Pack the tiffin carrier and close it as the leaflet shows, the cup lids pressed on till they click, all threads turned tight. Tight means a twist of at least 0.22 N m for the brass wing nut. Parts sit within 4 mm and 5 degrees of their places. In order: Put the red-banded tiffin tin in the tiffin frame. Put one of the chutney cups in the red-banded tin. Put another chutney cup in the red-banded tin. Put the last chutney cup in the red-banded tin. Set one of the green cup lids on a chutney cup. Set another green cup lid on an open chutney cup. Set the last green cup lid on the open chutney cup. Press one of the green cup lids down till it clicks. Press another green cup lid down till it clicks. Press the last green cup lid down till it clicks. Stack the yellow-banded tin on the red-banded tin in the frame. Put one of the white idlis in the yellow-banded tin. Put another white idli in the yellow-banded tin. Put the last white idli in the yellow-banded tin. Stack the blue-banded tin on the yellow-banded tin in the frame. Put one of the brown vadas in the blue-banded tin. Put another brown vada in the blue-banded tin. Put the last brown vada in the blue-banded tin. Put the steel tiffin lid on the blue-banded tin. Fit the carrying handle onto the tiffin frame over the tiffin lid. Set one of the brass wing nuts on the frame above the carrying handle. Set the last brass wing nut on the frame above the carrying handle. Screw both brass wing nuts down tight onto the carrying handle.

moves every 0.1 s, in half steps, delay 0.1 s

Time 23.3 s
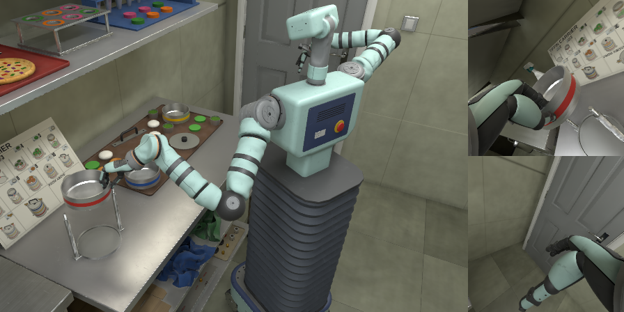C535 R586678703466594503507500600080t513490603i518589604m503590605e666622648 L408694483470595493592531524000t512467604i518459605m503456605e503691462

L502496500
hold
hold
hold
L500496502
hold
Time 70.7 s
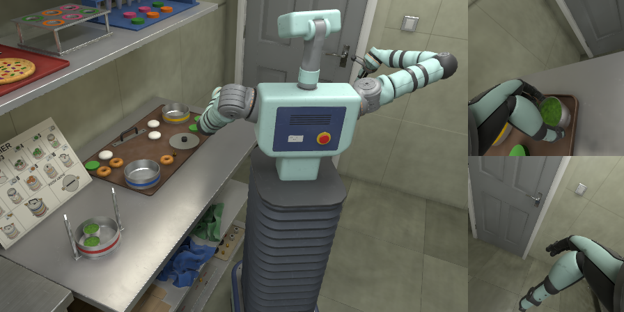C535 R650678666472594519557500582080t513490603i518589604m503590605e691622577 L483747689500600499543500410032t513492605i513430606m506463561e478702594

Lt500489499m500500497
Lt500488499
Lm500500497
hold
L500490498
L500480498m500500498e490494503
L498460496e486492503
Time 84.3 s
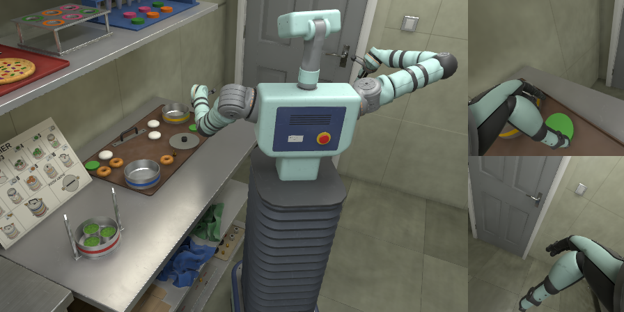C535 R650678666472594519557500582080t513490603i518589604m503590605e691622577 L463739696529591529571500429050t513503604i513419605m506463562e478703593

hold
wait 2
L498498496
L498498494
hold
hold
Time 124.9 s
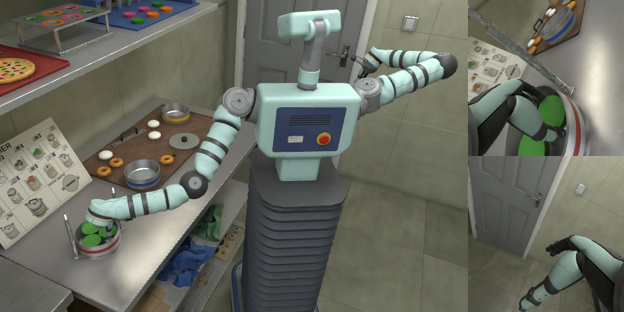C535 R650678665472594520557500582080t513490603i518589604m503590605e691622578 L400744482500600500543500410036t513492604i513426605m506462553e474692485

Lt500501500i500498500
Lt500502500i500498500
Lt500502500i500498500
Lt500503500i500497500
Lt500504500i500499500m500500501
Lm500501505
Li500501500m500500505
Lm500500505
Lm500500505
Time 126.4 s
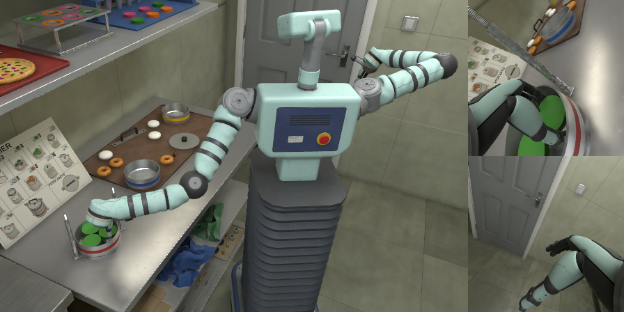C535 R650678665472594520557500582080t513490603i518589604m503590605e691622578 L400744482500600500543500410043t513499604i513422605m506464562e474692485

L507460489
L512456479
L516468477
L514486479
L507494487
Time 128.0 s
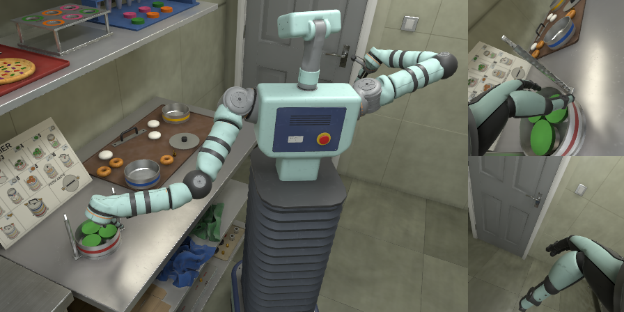C535 R650678665472594520557500582080t513490603i518589604m503590605e691622578 L403735476500600500543500410036t561458591i518392592m503426606e477688481

Lt483466478i503492492m501468484
Lt488488493i500499499m501492494
Lt495503503i495517514m500517510
Lt494517511i492547525m500560511
Lt486529511i493569520m501579487
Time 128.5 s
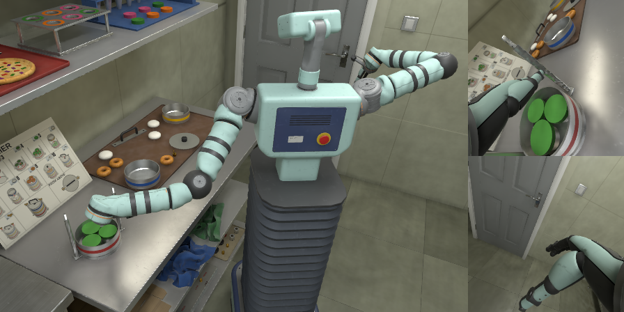C535 R650678665472594520557500582080t513490603i518589604m503590605e691622578 L403735476500600500543500410017t549416565i519389591m504385597e477688481

Lt476538504i497562508m501566464
Lt475534496m504534462
Lt482524496m503508480
Lt490512496i501507498m500501492
Lt497503498m500501495
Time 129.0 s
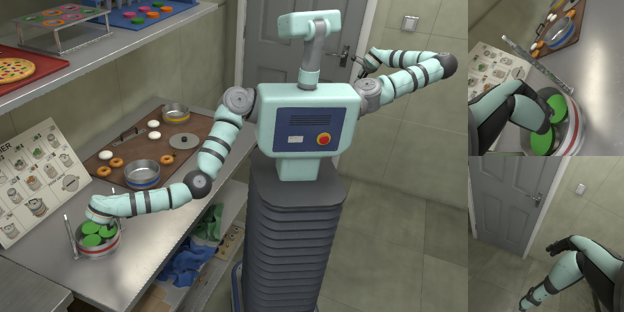C535 R650678665472594520557500582080t513490603i518589604m503590605e691622578 L403735476500600500543500410000t521460570i514457605m505462566e477688481

L500494502502498500500t497502498i500502500
L498490506506494502500t499501499i500501500
L491494515513486507500t499501499i499500500e509520509
L484506525519474513500t499500499
L484518527521470512500
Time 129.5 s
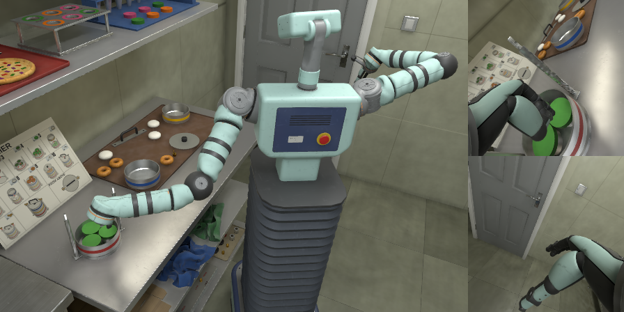C535 R650678665472594520557500582080t513490603i518589604m503590605e691622578 L402734478496600507550508414000t518463568i514460605m505463562e478689481

L489522519517476511500
L495522508509486507500
L498520504
L500516502
L500512502
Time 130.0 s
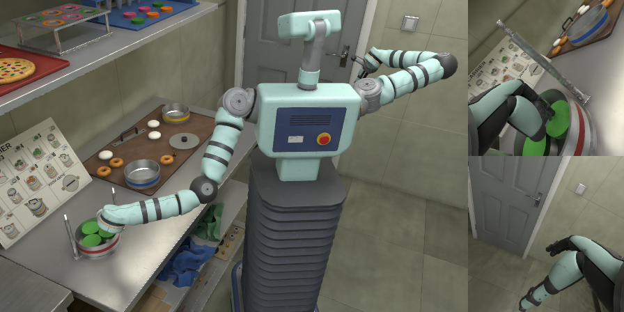C535 R650678665472594520557500582080t513490603i518589604m503590605e691622578 L399740482487598516562520424000t517462567i514460605m505463562e482697486

L500510500500500500500
L502512500
L500514500500500500500
L498518500
L498520502i500501500
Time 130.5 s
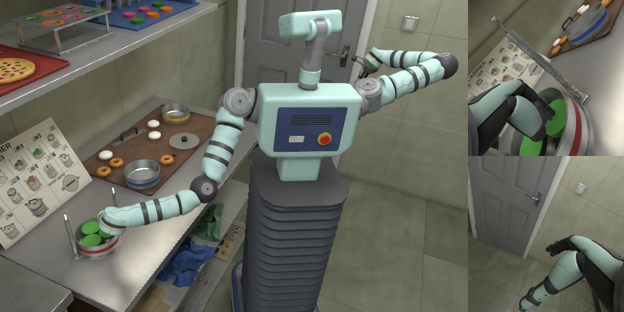C535 R651678666471594519557500582080t513490603i518589604m503590605e691622578 L399742482486598517562522424000t517462567i514459605m505463562e481698487

hold
L498514500
L500506500
L498494502
L498484502
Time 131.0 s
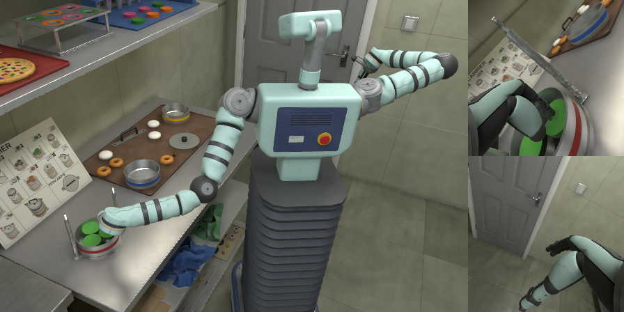C535 R650678666472594519557500582080t513490603i518589604m503590605e691622578 L399742482487598516562521424000t517462567i514459605m505463562e481698487

L500480500
hold
hold
hold
hold
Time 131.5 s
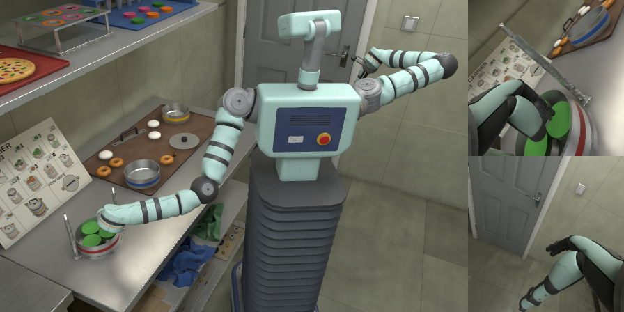C535 R650678665472594520557500582080t513490603i518589604m503590605e691622578 L399739482487598516562521424000t517462567i514460605m505463562e482697486

hold
hold
L498498500
hold
L500498502
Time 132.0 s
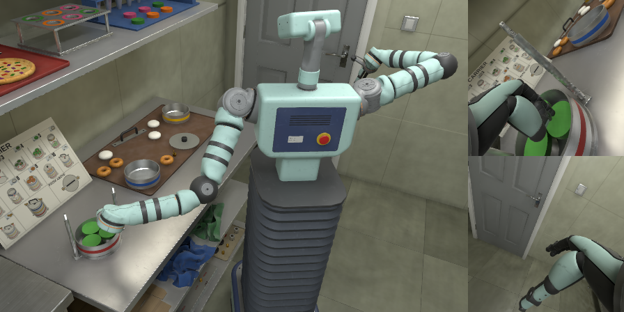C535 R650678665472594520557500582080t513490603i518589604m503590605e691622578 L399739482487598516562521424000t517462567i514460605m505463562e482697486

hold
hold
L500488502500498500500
L498480500500496500500
L494474495500490500500
L487472485500484500500
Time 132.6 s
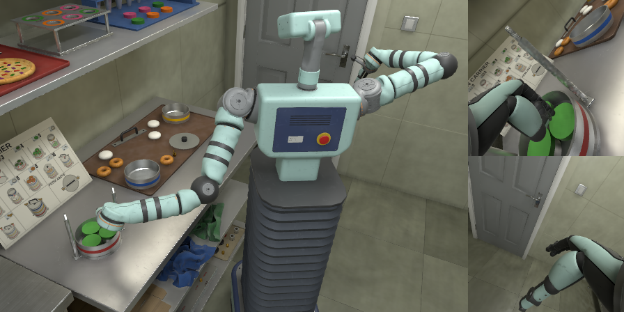C535 R650678665472594520557500582080t513490603i518589604m503590605e691622578 L399737482487598516564521426000t517462567i514460605m505463562e483697485

L476484470500476498500
L465496459500468498500
L463506461500468500500
L469516468498472502500
L480520482498482502500
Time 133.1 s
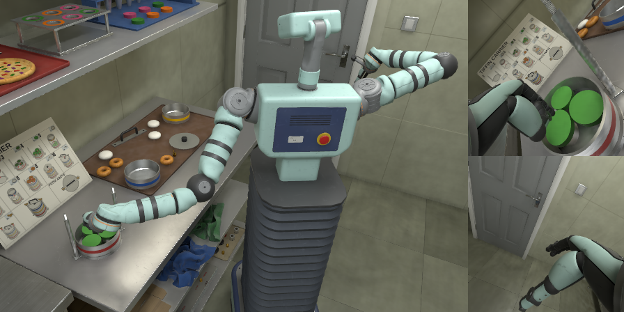C535 R650678665472594520557500582080t513490603i518589604m503590605e691622578 L391736472484598512580520444000t517462567i514460605m505463562e479694484

L491518493498490502500
L498516498
L500516500500498500500
L500514502
L500510502
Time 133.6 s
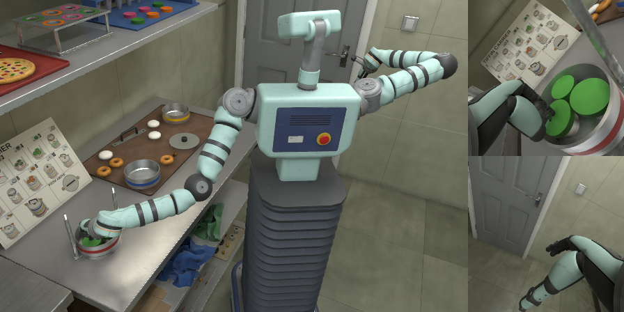C535 R650678665472594520557500582080t513490603i518589604m503590605e691622578 L389741470482598511584521450000t517462567i514460605m505463562e477695486

L500510500
L500514500
L498518500
L498522502
hold
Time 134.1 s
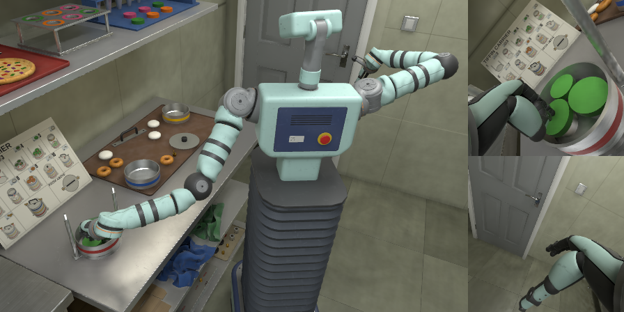C535 R651678666471594519557500582080t513490603i518589604m503590605e691622578 L389742470481598511584522450000t517462567i514460605m505463562e477695487

hold
L498512500
L498502500e502506504
L498492502
L498482502
L500482500
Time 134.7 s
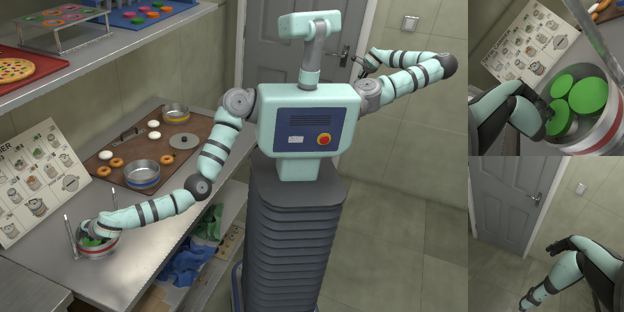C535 R650678666472594519557500582080t513490603i518589604m503590605e691622578 L389741470482598511584521450000t517462567i514460605m505463562e477696487

hold
hold
hold
L498488504
L497480512500504500500
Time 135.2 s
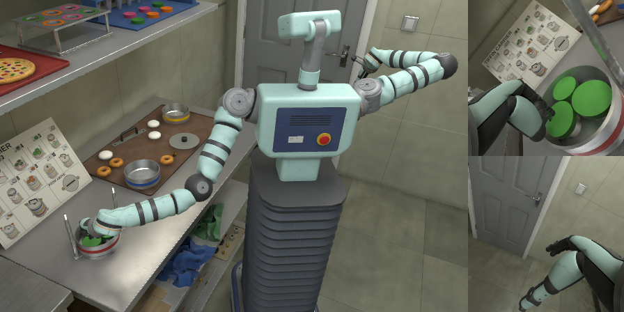C535 R650678665472594520557500582080t513490603i518589604m503590605e691622578 L389739470482598511584521450000t517462567i514460605m505463562e478696486

L493478533500510500500
L484478553500516500500
L481490560500518500500
L480502556500518500500
L485514537500512500500
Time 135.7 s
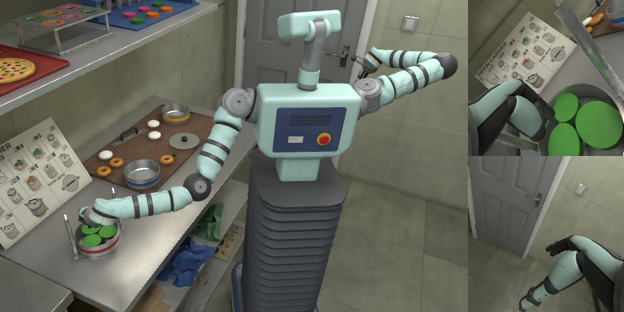C535 R650678665472594520557500582080t513490603i518589604m503590605e691622578 L386735480484598512578521441000t517462567i514460605m505463562e476695487

L493522517500506500500
L498522504500504500500
L500518500
L502512502
L502510502
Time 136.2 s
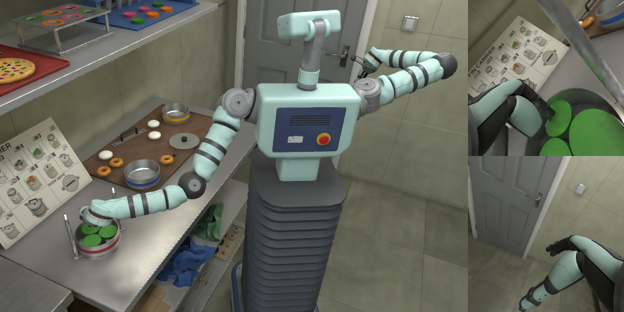C535 R650678665472594520557500582080t513490603i518589604m503590605e691622578 L384741485485598514574521436000t517462567i514460605m505463562e472696490

L500510500
L500514500
L500516500
L500520500
hold
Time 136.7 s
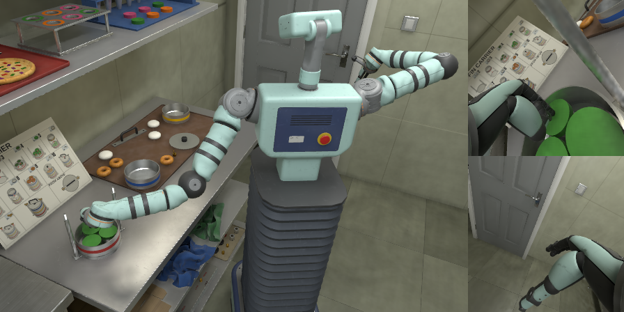C535 R651678666471594519557500582080t513490603i518589604m503590605e691622578 L384742485484598514574521436000t517462567i514460605m505463562e471696491

hold
L498510502
L498502502
L498490502
L500482500
